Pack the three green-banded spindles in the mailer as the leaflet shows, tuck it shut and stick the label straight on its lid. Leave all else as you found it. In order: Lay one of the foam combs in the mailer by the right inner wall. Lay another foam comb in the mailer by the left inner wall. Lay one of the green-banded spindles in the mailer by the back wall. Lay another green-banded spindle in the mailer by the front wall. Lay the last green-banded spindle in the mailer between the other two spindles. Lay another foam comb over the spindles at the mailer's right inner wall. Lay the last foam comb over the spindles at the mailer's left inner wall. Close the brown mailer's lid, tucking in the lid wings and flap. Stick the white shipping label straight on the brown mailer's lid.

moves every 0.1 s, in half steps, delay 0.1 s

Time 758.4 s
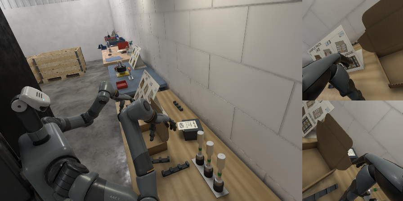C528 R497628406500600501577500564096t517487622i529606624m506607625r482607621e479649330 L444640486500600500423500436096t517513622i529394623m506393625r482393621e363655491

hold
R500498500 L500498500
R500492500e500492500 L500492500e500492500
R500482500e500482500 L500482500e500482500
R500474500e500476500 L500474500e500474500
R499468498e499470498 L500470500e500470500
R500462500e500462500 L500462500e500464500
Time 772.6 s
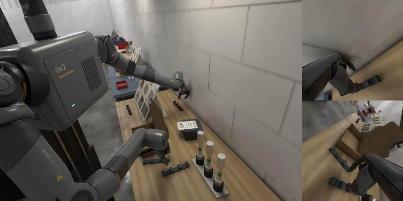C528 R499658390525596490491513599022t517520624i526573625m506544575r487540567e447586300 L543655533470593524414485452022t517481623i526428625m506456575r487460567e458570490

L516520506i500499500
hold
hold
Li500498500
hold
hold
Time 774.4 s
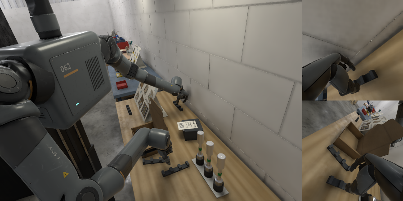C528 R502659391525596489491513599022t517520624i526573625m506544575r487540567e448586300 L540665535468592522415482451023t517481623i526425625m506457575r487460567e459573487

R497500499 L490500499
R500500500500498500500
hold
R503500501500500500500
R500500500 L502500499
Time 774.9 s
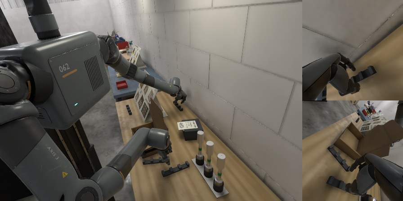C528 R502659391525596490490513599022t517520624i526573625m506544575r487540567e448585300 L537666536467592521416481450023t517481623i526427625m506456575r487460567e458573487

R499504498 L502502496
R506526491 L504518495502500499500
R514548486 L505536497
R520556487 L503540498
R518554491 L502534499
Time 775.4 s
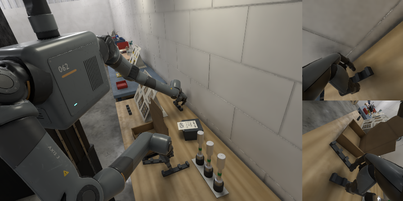C528 R504666389525596490490513599022t517520624i526573625m506544575r487540567e449586302 L538671535467592522416482449023t517481623i526427625m506456575r487460567e461575484

R513544494 L499518498
R508534494 L496506498
R503518498
hold
R501504497500500500500 Li500499500
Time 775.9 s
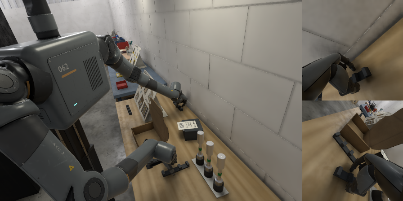C528 R506674388525596490490513599022t517520624i526573625m506544575r487540567e450586306 L538674535468592522415483449022t517481623i526427625m506456575r487460567e464577481

hold
hold
Rt500506500i499496500 Lt500495500i500503500
hold
hold
R501504497t500504500i499496500 L497506499t500496500i500503500
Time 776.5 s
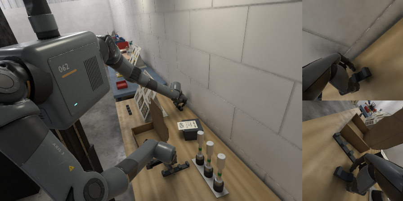C528 R506674388525596491490512599017t517524624i526570625m506544575r487540567e450586306 L538674535468592522415483449018t517477624i526430624m506456575r487460567e464577481

Rt500504500i500496500 Lt500496500i500503501
Rt500504500 Lt500496500
Rt500504500i500496500 Lt500496500i500503500
Rt501500500i500499500 Lt500496500i500505500
Rt501505499i500495499m500500499r500500499 Lt500500499i500502500
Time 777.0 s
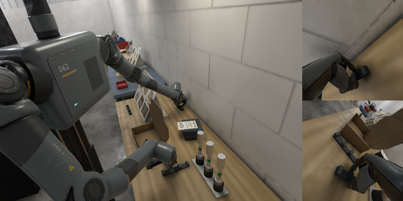C528 R506674388525596491490512599010t517528624i525566625m506544575r487540567e450586306 L538674535468592522415483450011t517473624i525433625m506456575r487460567e464577481

Rt501510497i499491497m500500497r500500497 Lt501495499i500506499m500500499r500500499
Rt501513496i499489496 Lt501490497i499510497m500500497r500500497
Rt501511497m500500497r500500497 Lt501487497i499512496
Rt502511497i499488497m500500497r500500497 Lm500500497r500500497
Rm500500497r500500497 Lt502487497i499512496m500500497r500500497
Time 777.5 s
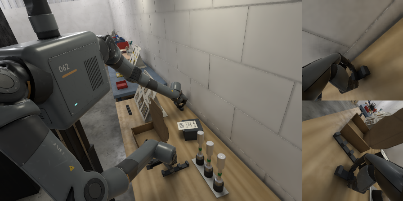C528 R506675388525596491490512599008t516530623i525565624m506544572r487540564e450586306 L538674535468592522415483450009t516471623i525436625m506456573r487459564e464577481

Rm500500497r500500497 Lm500500497r500500497
Lm500500497r500500497
Rm500500497r500500497 Lm500500497r500500497
R498486501 L497488499
R494454502 L499460498m500500497r500499497
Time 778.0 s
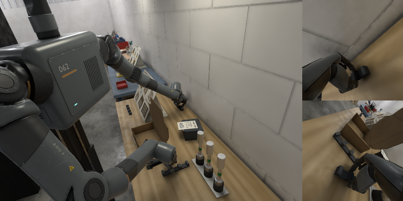C528 R506675388525596491490512599008t516530623i525565625m506544568r487540560e450586306 L538674535468592522416482449008t516471623i525436625m506456569r487459560e464577481

R492428503t502507499i499492498m500500497r500501498 L502432496t503490497i499510497m500500497e462466544
R492416503t502506499i500493498 L502418489t503491498i499509498m500500497e462458547
R494424502t502507498i499492497m500501498r500501499 L503424486t503490498i499510497m500499498r500499499
R497444499t502509497i499491497r500502499 L504444488t503489497i499512496
R500468500t502511497i499490497 L504468492t503488497i499513496m500499499
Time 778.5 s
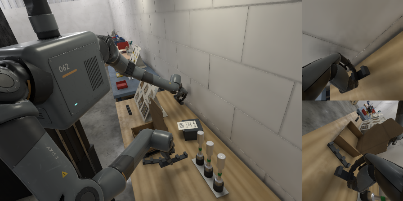C528 R505658388525596490490512599008t516530623i525565625m506544564r487541557e450584298 L538660533468592522415482450008t516471623i525435625m506456564r487458557e454569491

Rt502509498i499491498 Lt502490498i499511497
R501498502t502505499i500495499 Lt502494499i499507498r500499500
Rt502504500m500500501r500499501 Lt502496499i500506498m500500501r500500501
Lt502495499
Rm500499502r500499502 L499498498m500501502
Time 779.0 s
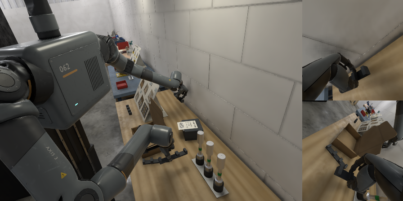C528 R505653389525596490490513599009t516530623i525565625m506545564r486543556e450583297 L539654532467592522416482449010t516471623i525435625m506455563r486457557e453567492

Rt501505499 Lr500500501
L500500500
hold
R497500499
R494498499
hold
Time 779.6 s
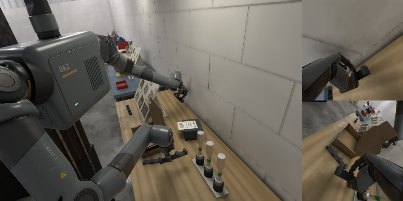C528 R504653388525596490490513599009t517529624i525565625m506544566r487542558e450583297 L539654532467592522416482449009t517472623i525435625m506456565r487457558e453567492

R499500498
hold
hold
R503476476499510503500 L499484469495510503500
R508452451501522504500 L499468438490522507500
R509434431501530504500t501506498 L499452412487532509500t501493499
